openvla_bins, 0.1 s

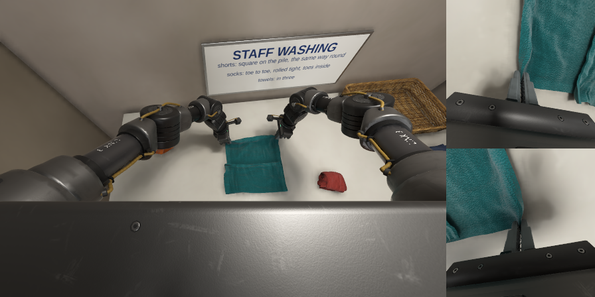R 287 -64 906, -8 43 90, 1 -90 43, 4. L 30 -39 896, 30 41 86, 4 90 -44, 4. Base. Head 0 63. Camera 818, 0 -45 -89

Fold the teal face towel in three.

128 129 122 131 125 129 0 128 129 123 131 130 128 0 128 128 128 128 128
